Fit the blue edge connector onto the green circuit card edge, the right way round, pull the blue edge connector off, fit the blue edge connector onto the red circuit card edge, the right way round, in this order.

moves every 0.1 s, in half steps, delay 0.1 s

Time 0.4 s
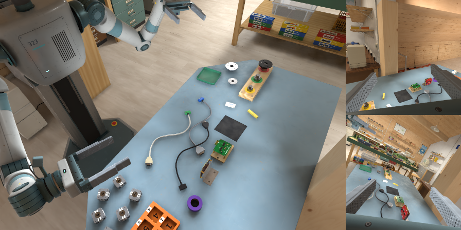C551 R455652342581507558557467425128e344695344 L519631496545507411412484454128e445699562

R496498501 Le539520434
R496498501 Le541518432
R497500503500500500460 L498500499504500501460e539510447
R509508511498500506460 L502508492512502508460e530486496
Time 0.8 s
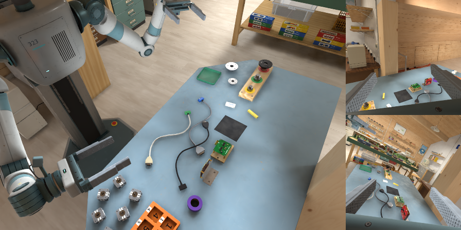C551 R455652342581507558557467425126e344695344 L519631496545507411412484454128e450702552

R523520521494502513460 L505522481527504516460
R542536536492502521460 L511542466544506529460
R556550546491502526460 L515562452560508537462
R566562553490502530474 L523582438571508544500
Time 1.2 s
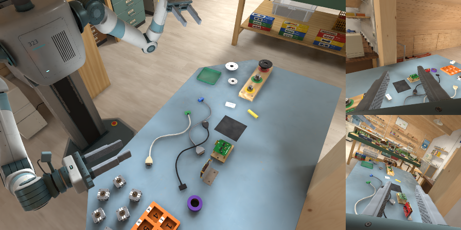C551 R460657347580517557559470425046e346694344 L521636491540529413413483454050e457692561

R570568554489502532500 L525594432576508548500e599340571
R561566550490504528500 L523592438571506544500e599344548
R551558543491504525500 L519584445562504538500
R542552536492502521500 L517576453556504532500
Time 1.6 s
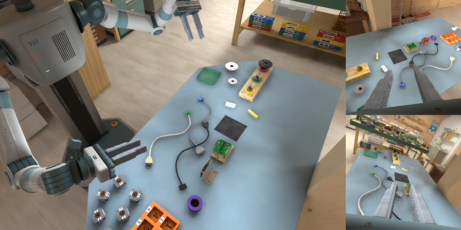C551 R471668355577532555563476426030e353692344 L525651481524569431415480450050e472668570

R535540532493502517500 L512564462547504525500
R528534526494502515500 L510554470540502521500
R523530521495502511500e528496512 L509546475533502517500
R522528518495500511500 L508542477529500516500e546428475
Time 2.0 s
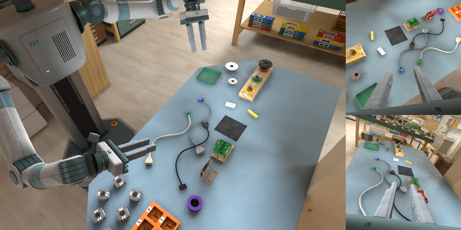C551 R477674359574541553564480426030e358691345 L527661475513586450417482447050e482647571

R520526518497500510500 L508540477527500516500e549466451
R520526518497500512500 L508540477525500515500
R523532521497502512500 L510548472531502517500
R530542527494502515500 L512562464540504521500
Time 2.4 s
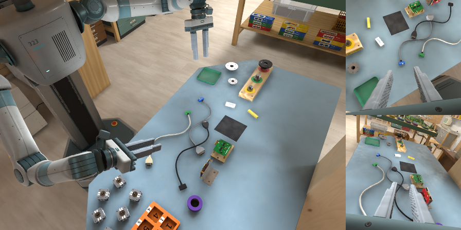C551 R481679362572546552565482426030e362690347 L529669472504593464419482445050e490644562

R537552531493502519500 L514576456551504526500
R539556533492502521500 L513580454554504529500e567528332
R539556531492502521500 L510578457557504528500e559492352
R535554530492502521500 L508574463555504525500e552462371
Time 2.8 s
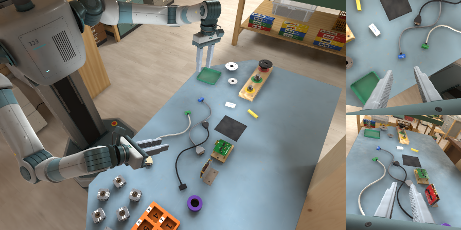C551 R487688367567555550566487426030e368689349 L532682464488599491420485442050e500649538

R533554530492502521500 L506572469553504525500e548440378
R533556530492502521500 L507574475553504525500e541438374
R531560529492502523500 L506576477555502525500e535436356
R531564529492502523500 L505578481558502524500e523448340
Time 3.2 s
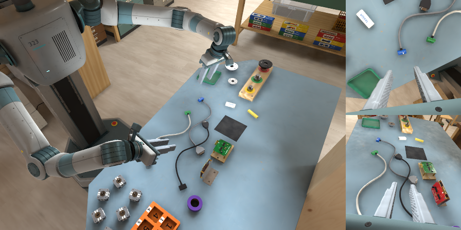C551 R493697372560565547567492426030e375687352 L533694459473594521420491440050e507639518

R532568527491502526500 L504582486558504524500e509464324
R530570527491502526500 L500582494554504521500e497486313
R523564523491502525500 L498574501539504515500e488500356
R516550519492502521500 L495560505523502506500e489508404
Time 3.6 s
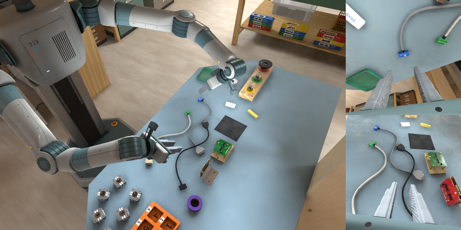C551 R499708376550575543567498426030e384683356 L534708457462579548420498440050e507635491

R508530510494502513500 L494538507e495508451
R502512507496502507500
L495506503501500498500
hold
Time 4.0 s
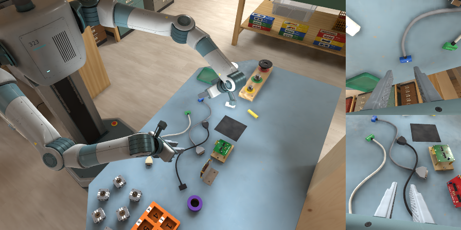C551 R500712378546579541567500425030e387682357 L533713458462577551420500440050e507636487

hold
R498498499
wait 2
R496494501 L494494500
hold
L494494500
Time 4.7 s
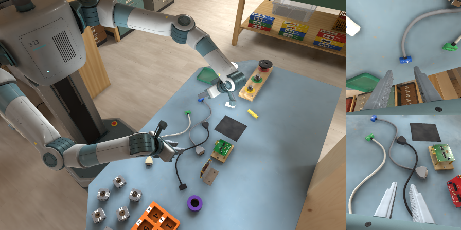C551 R500712378546579541566500425030e387682357 L533713458462577551420500440050e507635487

hold
hold
hold
R502512501500498500500 L489510501500498500500
R508524502500496500500 L483522502e497504489
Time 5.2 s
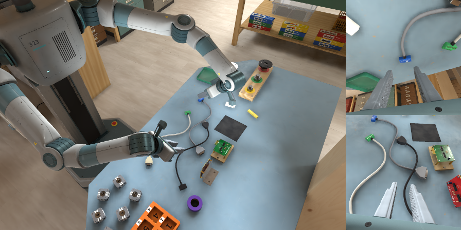C551 R500712378546579541567500425030e387682357 L533713458462577551420500440050e507635487

R514538504500494500500 L479536502500496500500e498504485
R515544504500494500500 L480540505500494500500e499506481
R512542503498494499500 L484540506500494500500e496510484
R509536505 L486534506
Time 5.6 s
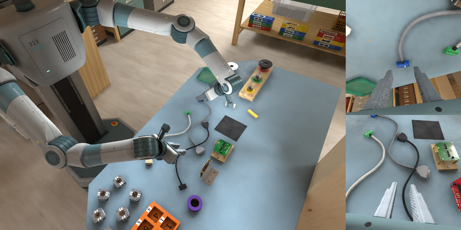C551 R502719378544579543569501428030e389681360 L530719459460576551421500438050e507636487

R505526505499496498500 L488524505500498500500
R501518504 L491514504500498500500
R499508502
R498502499500500500500
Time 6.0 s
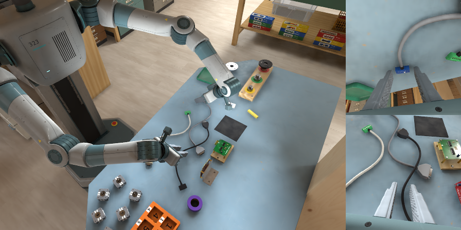C551 R503723379544579543570500429030e390682361 L529723460459576550422500437050e506637487

hold
R498498499500500500470 L498498499500500500460
L498498501500500500460
L498498501500500500460
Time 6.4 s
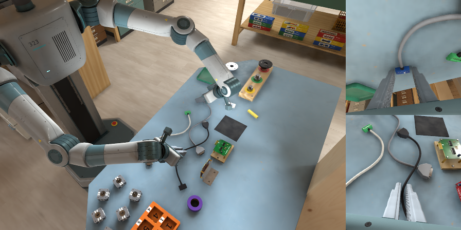C551 R503723379544579543570500429005e390682361 L529723460459576550422500437031e506637487

hold
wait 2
R496476501 L494476500
R496454501 L492450498
R498436499 L489412495e511442511
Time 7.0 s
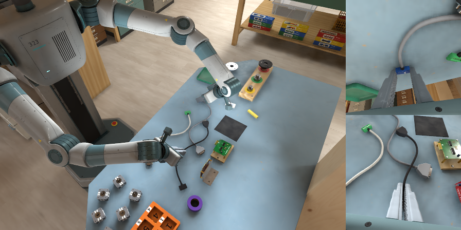C551 R504722379544579543570500429005e390681360 L529722460459576550422500437031e507636488

R498432501 L488380492e512410509
R496444501 L487354488500506500500e509386506
R498458501 L486338484500516500500e504376493
R496476499 L487338478502540501500e495378480
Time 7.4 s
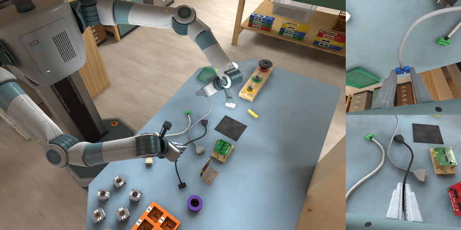C551 R504713379544579543570499429005e391678358 L528704458461577550421500438031e509619491

L489350472502564501500e490390468
L492370469502582501500e482390458
L496392468502592501500e479400461
L499410466502596501500e480414468
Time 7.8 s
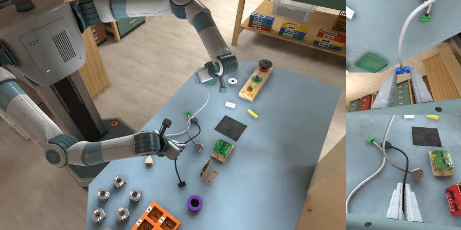C551 R503711379544579543570500429005e391678358 L526681454480577561405500468031e507600487

L499424465502596501500e481428478
L500438461502596501500
R498498501 L501448457501596502500
L503460451501596502500
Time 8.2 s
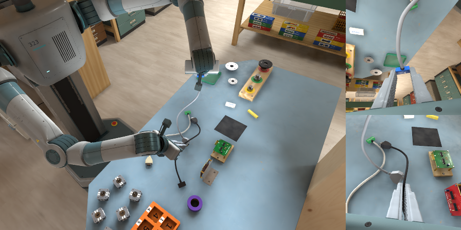C551 R504711379544579543570500429005e391678358 L527670449510576564401500515031e505591485

L504470447499596502500
L506482446500596500500
L507492444500596500500e497476526
L508504442500598500500e503494534
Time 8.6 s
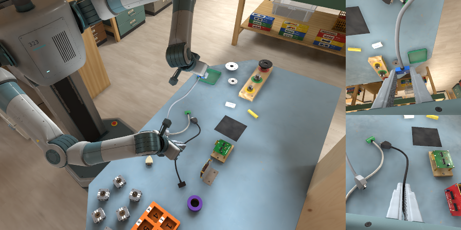C551 R503711379544579543570500429005e391678358 L528665440544576548427500568031e503584489

R498500501 L509514438500598500500e510508548
R498520501 L508524434499598502500e512520553
R498540501 L510532434499596502500e512524555
R498556499 L507538436500590500500e512526555
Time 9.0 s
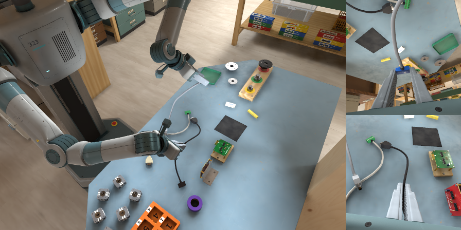C551 R504712379544579543570500429005e391678359 L530668430562576518472499596031e504585496

R496560499500500500523 L506542439500582500500e512532553
R496548499 L505544443498574499500e512536549
R496534499 L507550444500572500500
L508558440500572500500e515562545
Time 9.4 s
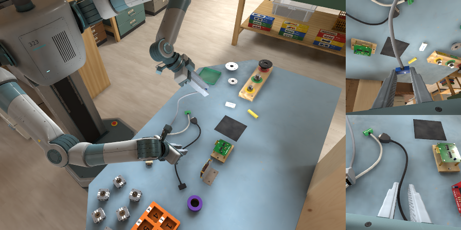C551 R504721379544579543571500429028e390681360 L532675420564576490517499599031e506590504

R494504498 L509568436500570500500e516574542
R482474489 L509582430498558501500e514576508
R464442474e480496474 L512592427498544501500
R431408448e456496449 L511596422498528499500
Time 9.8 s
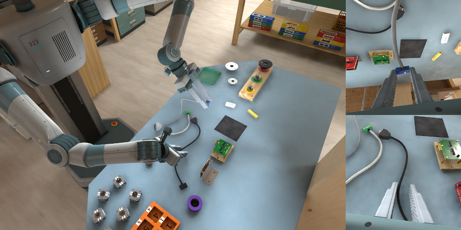C551 R502721378544579543570500429028e388681359 L533686410556576468551499586031e508600507

R398392425e435496428 L509600422
R372390407e414494414 L508602425
R356394398e402490409 L509602430
R348402396e396486411 L509592438500500500500
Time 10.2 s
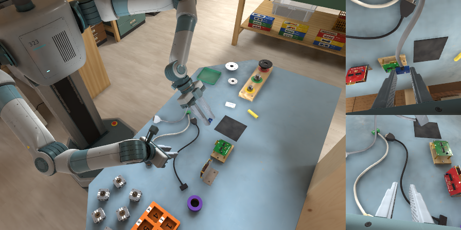C551 R487705367544579543570499429028e376681347 L535702397553576462559499581031e509610495

R349408399e396480418 L505578450
R367418412e411476430 L504556464
R391430429e430476446 L502538478
R430452454 L501520488
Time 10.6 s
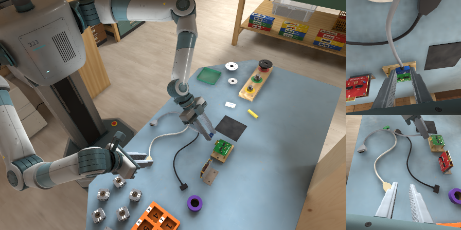C551 R465691351545579542570499429028e360679335 L536714390553576463559499581031e508618487

hold
hold
hold
hold
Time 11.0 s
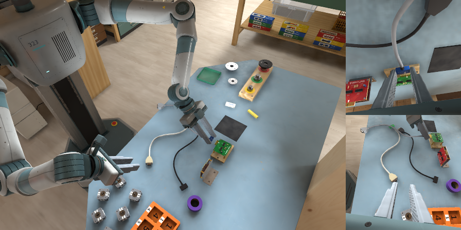C551 R459687347544579543570500429028e357677333 L537716388553576463559499581031e508619486

hold
R496498501
L498498501
R498498501
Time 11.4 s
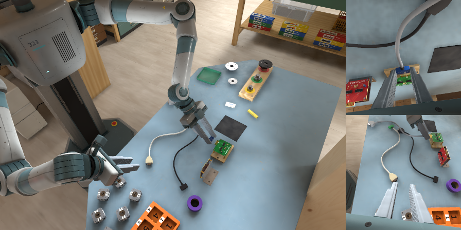C551 R458687347544579543570500429028e357677333 L537716388553576463559499581031e508619486

L499498502
hold
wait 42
L500498500498498499500
L505498497
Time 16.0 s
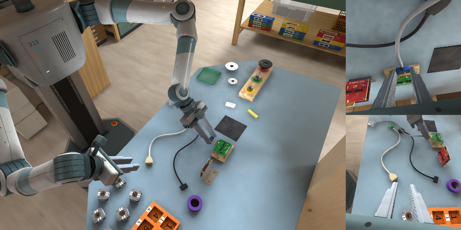C551 R458687347544579543570500429028e357677333 L537716388553576463559499581031e508619486

L509498496498496501500
L512498493
L512496493
L513496491
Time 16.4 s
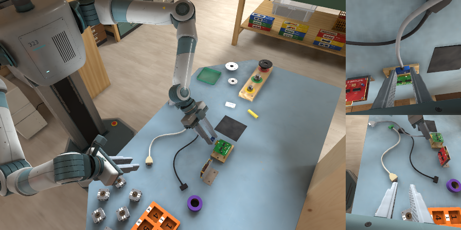C551 R458687347544579543570500429028e357677333 L538716388553576463557500582031e508620485

L510496492
L510498492
L510498492
L511498491
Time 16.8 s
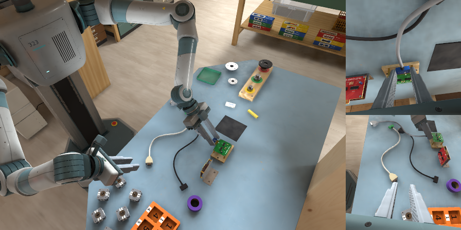C551 R458687347544579543570500429028e357677333 L540716386553576463557500582031e508619484

L513498491
L516498488
L520498487
L521498485
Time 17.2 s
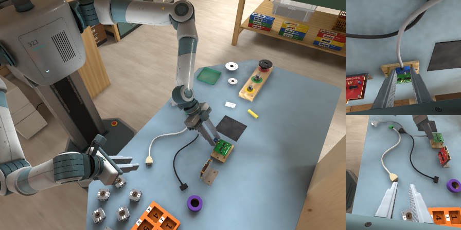C551 R458687347544579543570500429028e357677333 L541716386552577463557500582031e507619483

L523498485
L500500500500500500500
L500498500499500498500
hold
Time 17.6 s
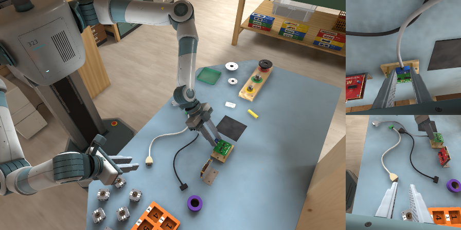C551 R458687347544579543570500429028e357677333 L542716385551578464557500582031e507619482

hold
hold
L501498498
R498498501 L501498498499500498510
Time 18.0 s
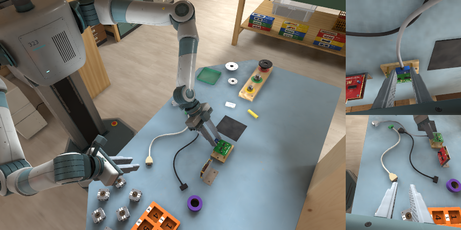C551 R458687347544579543570500429028e357677333 L542716385552577463557500582031e507619483

L498498499
L495500503499500498500
R498498501 L491500504499500498500
L490502506
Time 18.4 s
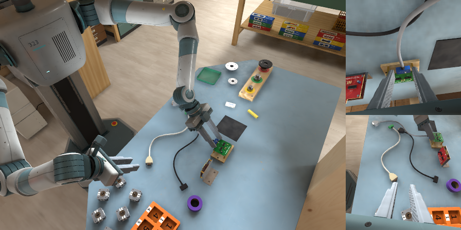C551 R458687347544579543570500429028e357677333 L542716385553576463557500582041e508620483

L493502504499500498500
hold
hold
hold
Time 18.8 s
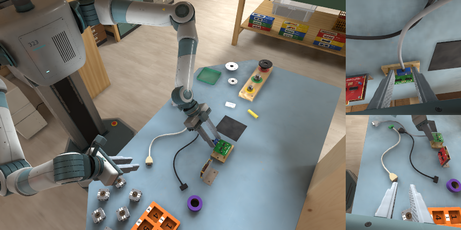C551 R458687347544579543571500429028e357677333 L541717386554576463558500582041e508621483

L498498501
hold
L498498501500500500460
hold
hold
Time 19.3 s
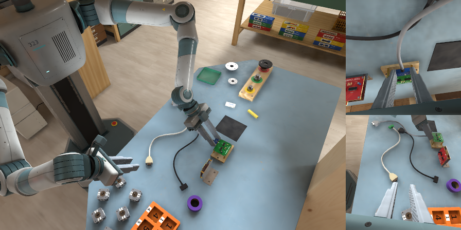C551 R458687347544579543571500429028e357677333 L541717386554576463557500582031e508621484

hold
L494498500
L488498505
L483498508
L478498511
L473498515
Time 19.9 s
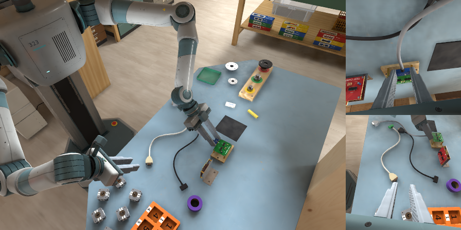C551 R459687346544579543570500429028e357677333 L541717386555575462557500582031e508621484

L471498517
L474484514499500502500
L483460510
L484430506493490504500
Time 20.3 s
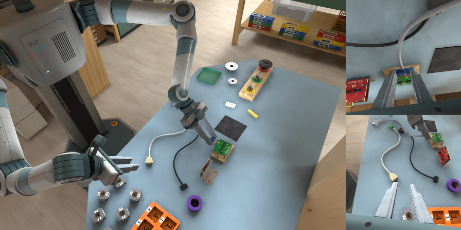C551 R458687347544579543570500429028e357677333 L537716388554575462557500582031e508620486

L481398503482476512500
L476388498470458519500e502460521
L475390491458446524500e502474517
L477406485451438526500e501494511
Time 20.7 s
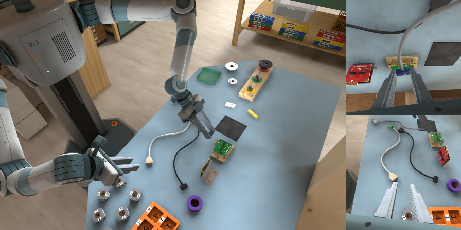C551 R458687347544579543571500429028e357677333 L534701389554575462545512589031e509613491

L478420482448434529500e501506504
L480432476446434531500e500516494
L478440473446434531500e499520487
L477448469446434531500e498524483
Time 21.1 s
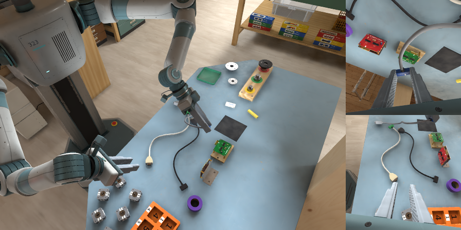C551 R458687347544579543570500429028e357677333 L531689385556573461507542590031e509614491

L478456467446434531500e499528475
L479464463444434530500
L481470462444434530500
L482476460444436530500
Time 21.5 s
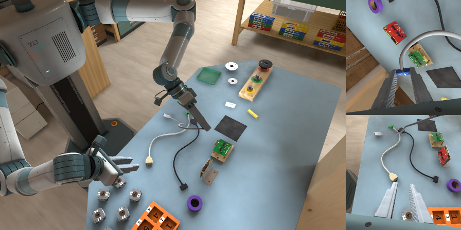C551 R458687347544579543570500429028e357677333 L527682380557572460468564569031e508619488

L482484458444436532500
L483490456444436532500
L485496456442436532500
L485504456442438532500
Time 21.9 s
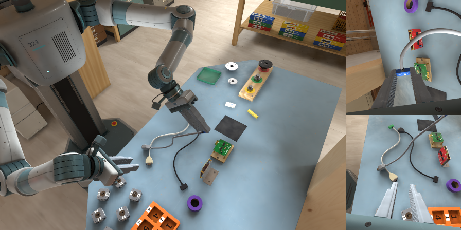C551 R458687347544579543570500429028e357677333 L525680373559570459437571531031e507627482

L487510457442438532500
L489514458441438534500
L491520458441438534500e476568458
L493524459441438534500e473572462
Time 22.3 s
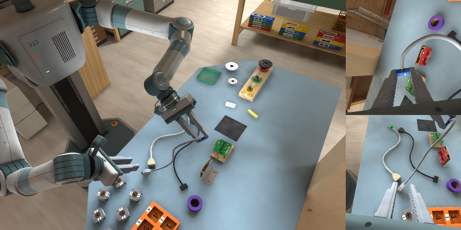C551 R458687347544579543570500429028e357677333 L523681366560568458422560484031e504638476

L494530461439440533500e471574463
L495534464439440533500
L497538466439440533500
L503546468444444530500
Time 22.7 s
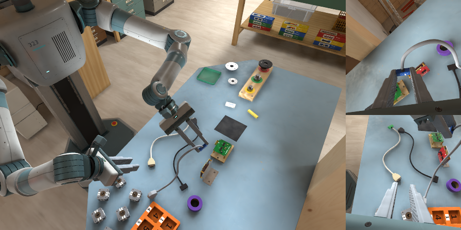C551 R458687347544579543570500429028e357677333 L522687359562566457425533442031e499649471

L506554469449450528500e463572475
L509558474461464521500e475544479
L510554480476478512500e485522486
L508538488488490505500e492508490
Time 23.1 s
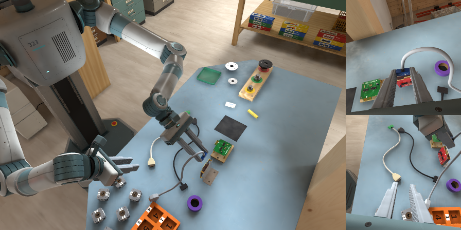C551 R458687347544579543570500429028e357677333 L523694355563564457439506421031e495657468

L504522495e495504495
hold
hold
hold
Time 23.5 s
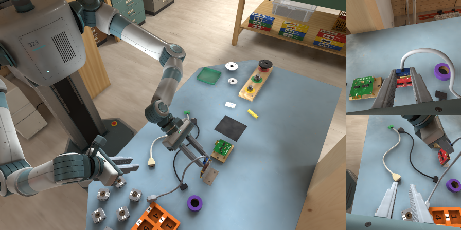C551 R458687347544579543570500429028e357677333 L524699353564563456443501418031e494658467

hold
hold
hold
hold
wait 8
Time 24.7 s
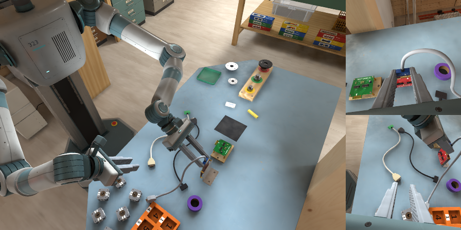C551 R458687347544579543570500429028e357677333 L524700353564564456443501418031e494658467

hold
hold
hold
hold
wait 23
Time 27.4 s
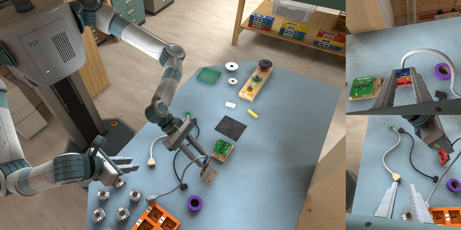C551 R458687347544579543570500429028e357677333 L524700353564564456443501418031e494658467

L498500499498500501500
L497504497
L495508496
L495510496
L496512499
L498514499
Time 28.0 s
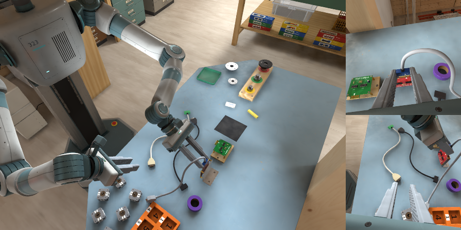C551 R458687347544579543570500429028e357677333 L524701352563564456443500418031e494659466

L498514501
L499514502
L499514502
L498514501
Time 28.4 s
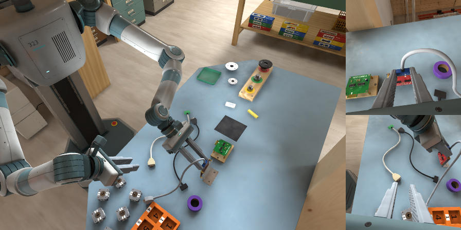C551 R458687347544579543570500429028e357677333 L524703352563563456443500418031e493661466

L498516501
L498520501
L498524501
L498528501
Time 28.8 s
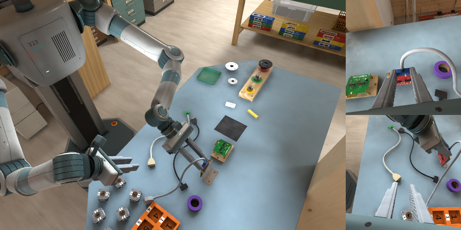C551 R458687347544579543570500429028e357677333 L524704352564562455443500418031e493662467

L498530501
L498532501
L498534501
L498538501
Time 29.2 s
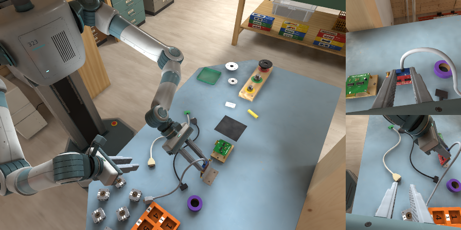C551 R458687347544579543570500429028e357677333 L524705352565561455443500418031e492663467

L500500500500500500500
L500502500503500505500
hold
hold
